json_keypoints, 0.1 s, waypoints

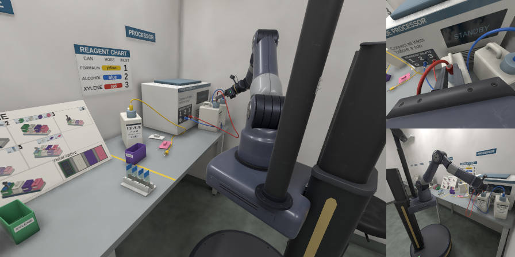R 560 -383 238, 79 32 -52, 37 -93 0, 15. Base. Camera -163 557 447, 66 -66 -35, -69 -72 5
{"arm": {"points": [465.2, -421.0, 300.7, 553.6, -366.7, 237.9, 566.7, -399.5, 237.8]}, "base": [0.0, 0.0, 0.000]}

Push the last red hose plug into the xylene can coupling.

{"arm": {"points": [467.8, -419.3, 280.8, 558.7, -372.1, 217.5, 566.1, -390.7, 217.4]}, "base": [0.1, -0.1, 0.001]}
